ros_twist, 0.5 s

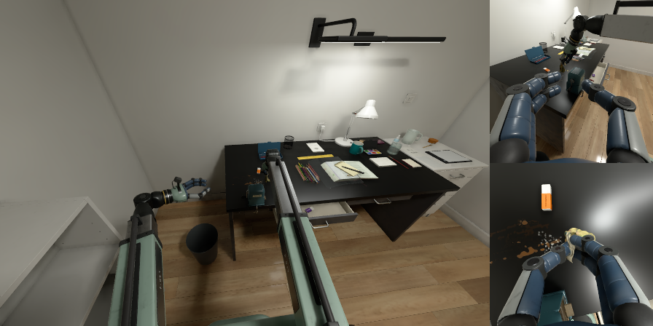R 842 -251 843, 44 -8 -90, -23 -97 -3, 0, tips 0 -7 146, 12 6 148, -12 5 147. L 608 111 997, 44 -88 -17, -89 -45 0, 30, tips 0 24 146, 12 -23 146, -12 -23 146. Camera 47 -10 1535, 80 -9 -60, -11 -99 0

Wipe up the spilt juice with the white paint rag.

right_twist: {linear: {x: 0.008, y: 0.087, z: -0.098}, angular: {x: 0.11, y: 0.01, z: -0.06}}
right_gripper: {position: 0.000}
right_thumb: {thumb_x: 0.000, thumb_y: 0.000, thumb_z: 0.000}
right_index: {index_x: 0.000, index_y: 0.000, index_z: 0.000}
right_middle: {middle_x: 0.000, middle_y: 0.000, middle_z: 0.000}
left_twist: {linear: {x: 0.000, y: 0.000, z: 0.000}, angular: {x: 0.00, y: 0.00, z: 0.00}}
left_gripper: {position: 0.030}
left_thumb: {thumb_x: 0.000, thumb_y: 0.000, thumb_z: 0.000}
left_index: {index_x: 0.000, index_y: 0.000, index_z: 0.000}
left_middle: {middle_x: 0.000, middle_y: 0.000, middle_z: 0.000}
